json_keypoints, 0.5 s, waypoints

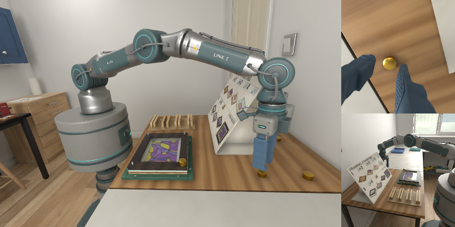R 727 -320 48, 0 -1 -100, 64 77 0, 37. Base. Camera 519 -758 352, -13 94 -32, 99 11 -8
{"arm": {"points": [726.5, -319.1, 168.0, 708.4, -341.9, 48.1, 745.3, -297.8, 47.9]}, "base": [0.0, 0.0, 0.000]}

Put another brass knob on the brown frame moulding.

{"arm": {"points": [724.3, -321.4, 134.0, 706.6, -344.1, 14.0, 743.6, -300.1, 14.0]}, "base": [0.4, -0.1, 0.000]}
